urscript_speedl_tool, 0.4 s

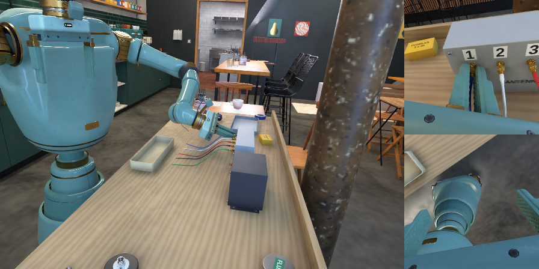R -305 94 599, 0 100 0, -50 0 -87, 110. L 131 333 903, 94 35 -3, -17 38 -91, 8. Base. Camera 1255, 2 35 94, 100 -5 0

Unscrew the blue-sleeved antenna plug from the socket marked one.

speedl(in_tool([0.000, 0.000, 0.000, 0.00, 0.00, 0.00]), a=5) # right
rq_move(0) # right
speedl(in_tool([-0.001, -0.002, 0.001, -0.81, -0.01, -1.98]), a=5) # left
rq_move(244) # left
set_base([0.000, 0.000, 0.000])
